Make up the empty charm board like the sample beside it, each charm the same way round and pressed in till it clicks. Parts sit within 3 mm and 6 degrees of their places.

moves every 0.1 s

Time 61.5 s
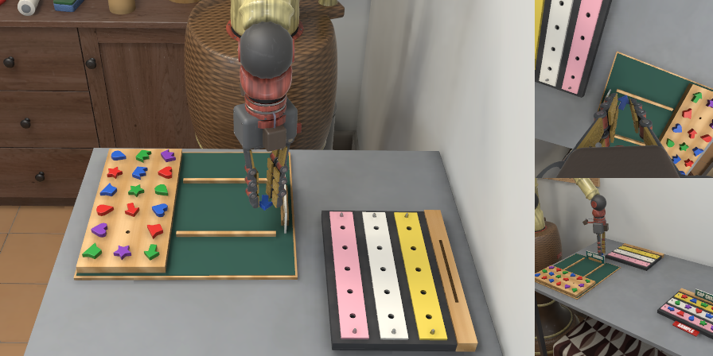C540 R504689468499600500408499461024e500553549

R557499502
R556499502500499499500
R556500502
R549507503500499499500
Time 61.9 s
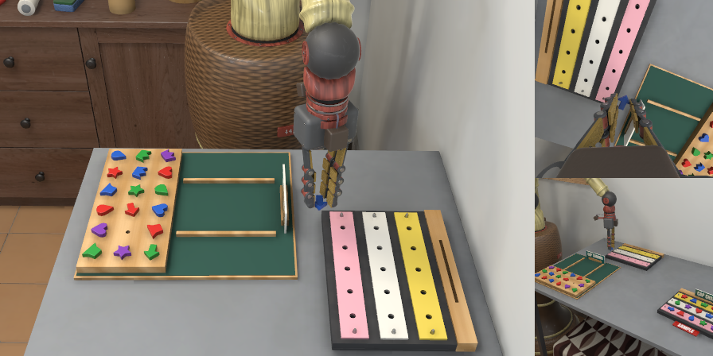C540 R527690469499600500409500459024e511554549

R538517503
R523523502500499499500
R510523501
R501515501
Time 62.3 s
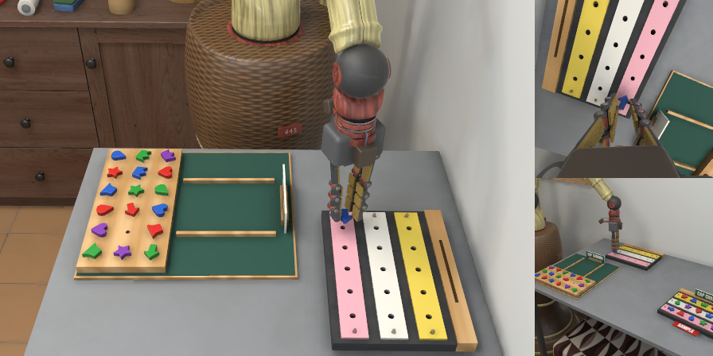C540 R536699470500600501409500459024e517559545

R498506501
hold
hold
hold
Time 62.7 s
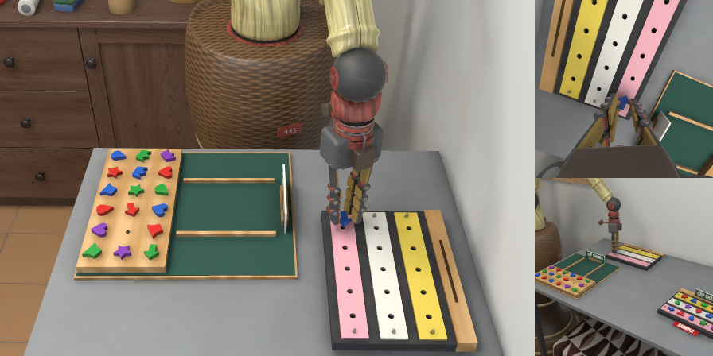C540 R536700470500600500409500459024e517560544

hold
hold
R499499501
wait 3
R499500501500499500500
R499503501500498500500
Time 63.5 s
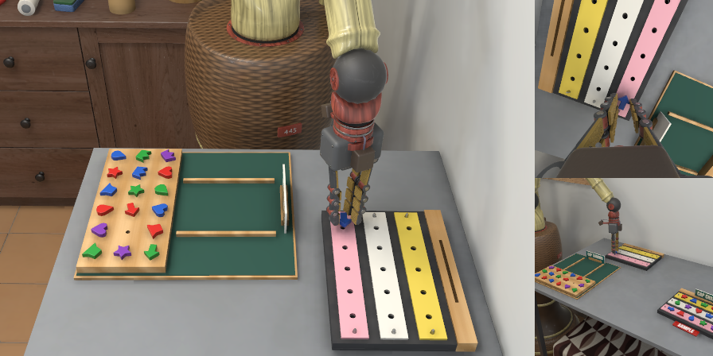C540 R536701470500600500409500458024e517560544

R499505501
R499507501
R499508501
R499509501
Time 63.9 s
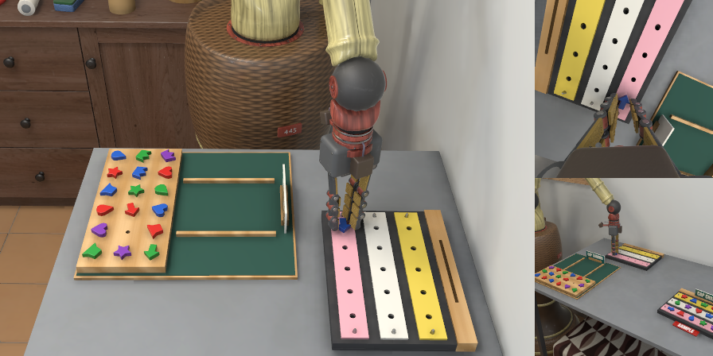C540 R536704470500600500410500457022e517562542

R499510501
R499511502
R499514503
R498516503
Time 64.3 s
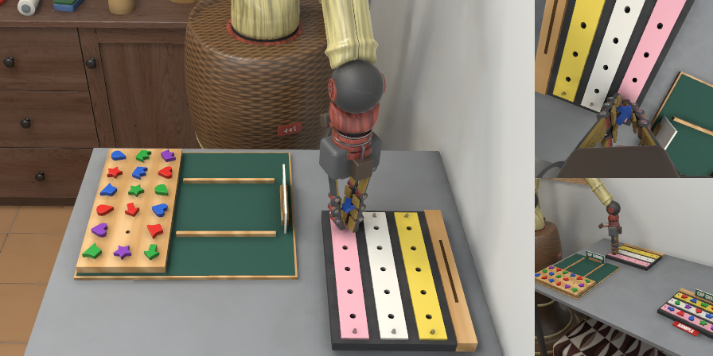C540 R536705470501600500410501457016e517563541

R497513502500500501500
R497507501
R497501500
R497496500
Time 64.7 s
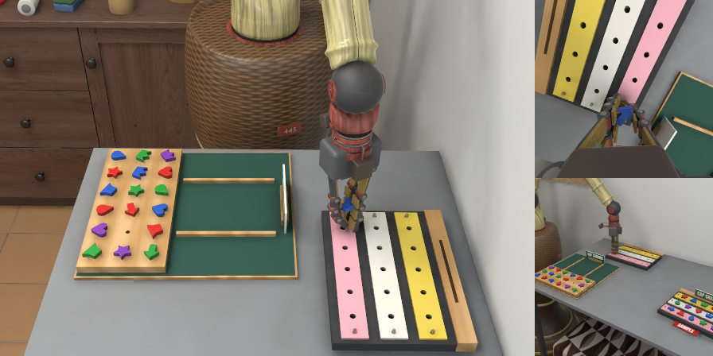C540 R536705469501600500410501457015e517563541

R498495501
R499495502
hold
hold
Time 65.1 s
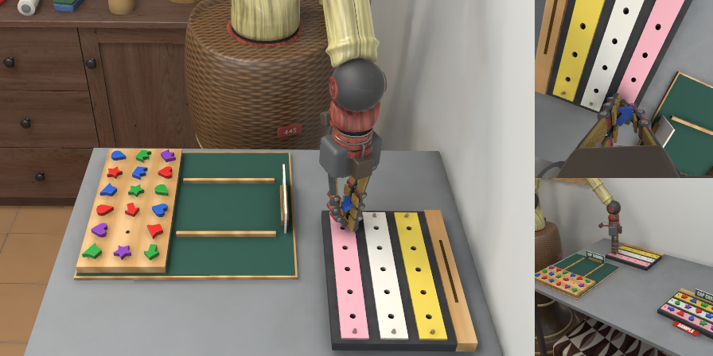C540 R536704470500600500410500457015e517562542

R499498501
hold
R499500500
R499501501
